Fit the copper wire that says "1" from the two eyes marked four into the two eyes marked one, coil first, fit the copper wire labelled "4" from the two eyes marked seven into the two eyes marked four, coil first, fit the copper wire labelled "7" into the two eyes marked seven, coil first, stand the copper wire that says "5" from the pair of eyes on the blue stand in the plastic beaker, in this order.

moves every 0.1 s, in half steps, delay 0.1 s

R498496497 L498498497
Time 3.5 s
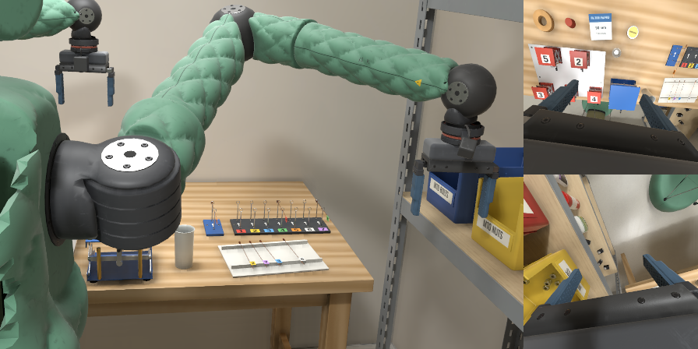C517 R585593506500600500400500495110e486526579 L392581637500600500600500505110e285540571

R497498502500502500500 L498496497
R494500509501506502500
R486504523499514503500
R481510536499520506500
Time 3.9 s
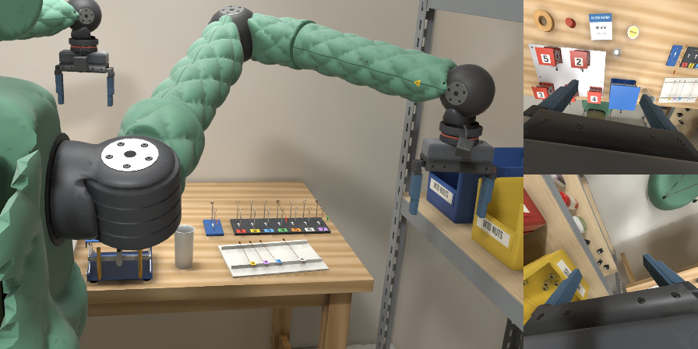C517 R585593508499600500400499499110e485526579 L392581637500600500600500505110e285540570

R475514550500528507500
R473516558501532509500
R470516564499536510500
R469518566499536510500
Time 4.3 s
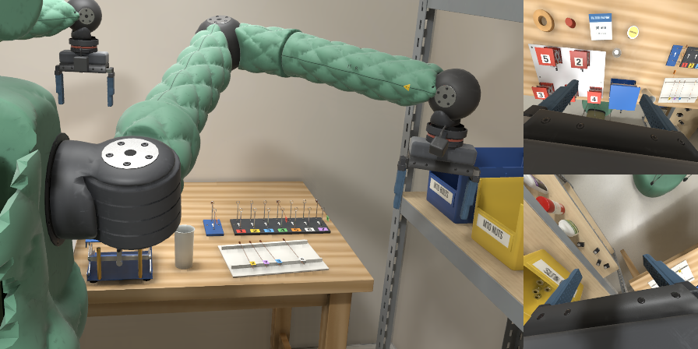C517 R580597520493600500402493520110e478532582 L392581637500600500600500505110e285540571

R469518566499536510500
R469518563499536510500
R471518566499536510500
R471518566501536509500
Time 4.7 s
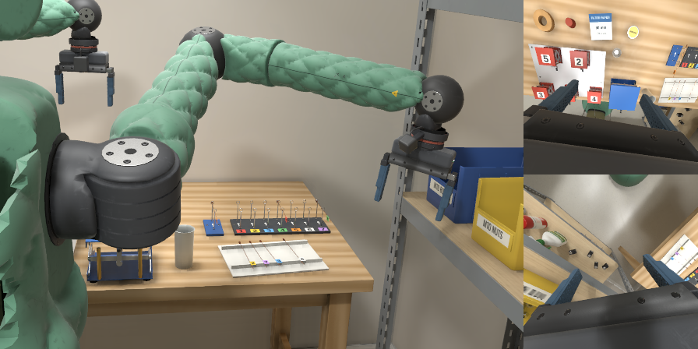C517 R573602534486599501412487546110e470538585 L392581637500600500600500505110e285540571

R470518567499538510500
R469518566499538510500
R470518564501536509500
R469518566501536509500
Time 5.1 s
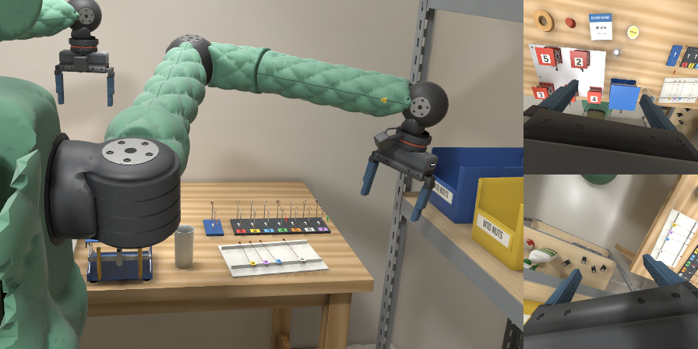C517 R567607549480598505429482568110e462543587 L392581637500600500600500505110e285540571

R470518564499536510500
R470516567499536510500
R470518564501536509500e469486496
R470518564501536509500e475460490
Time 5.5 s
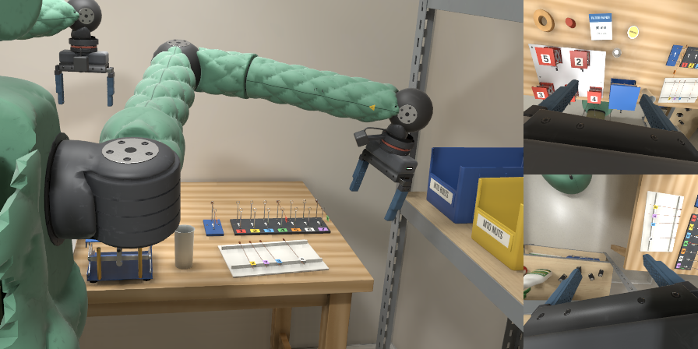C517 R561611564475596510452479585110e455546587 L392581637500600500600500505110e285540571

R471516566501536509500e474472493
R470516564499536510500e473502498
R468518568499538510500e469514501
R471518569499538510500e468516502
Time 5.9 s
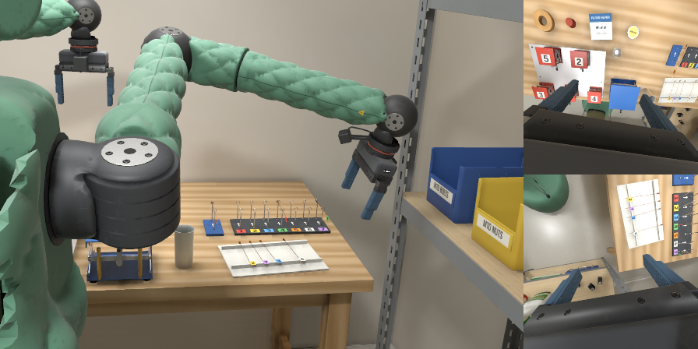C517 R555616579472594517478476595110e450539586 L392581637500600500600500505110e285540571

R470518567501536509500e472514501
R470518564501536509500e474512500
R470516564501536509500
R471516566499538510460
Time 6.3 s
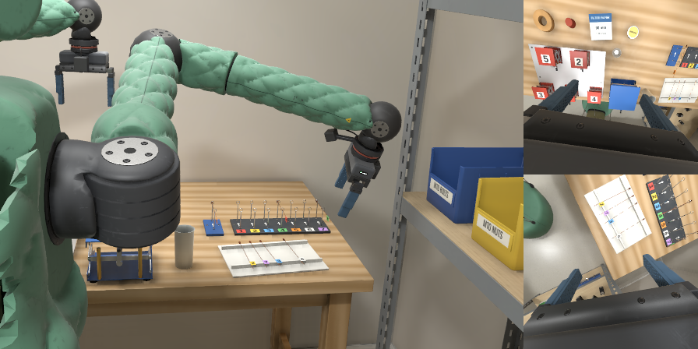C517 R549621594471593525507476597110e444540586 L392581637500600500600500505110e285540571

R470516564499536510460
R470518567499536510460
R471518569501536509460
R471518566501536509460e476512499
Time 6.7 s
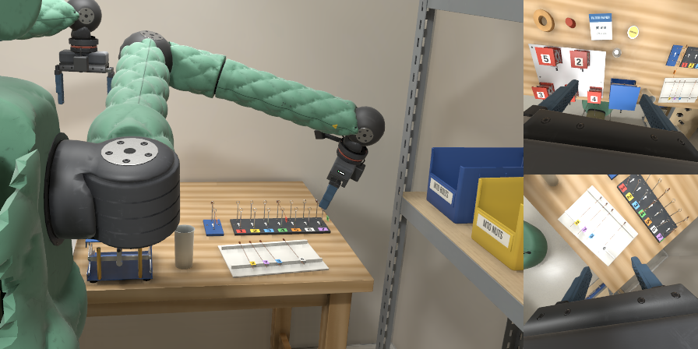C517 R543625609472591531534479592068e438542585 L392581637500600500600500505110e285540571

R472516563500536507463e477508498
R470516564499538510500
R470516564499538510500
R471518566499536510500
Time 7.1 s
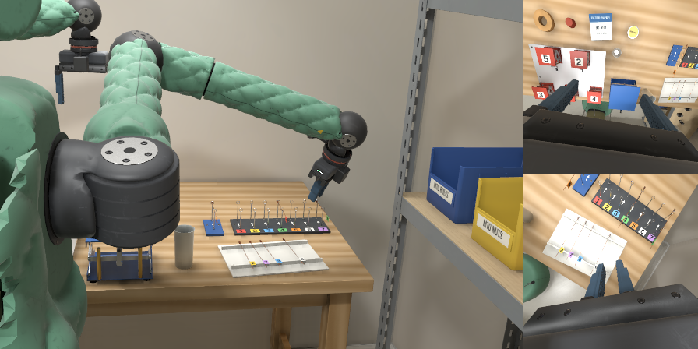C517 R538630623475589538560483579020e433542585 L392581637500600500600500505110e285540571

R471518566500536507500
R471520569501538509500
R471520566501538509500e483518499
R471524566499536510500e486518500
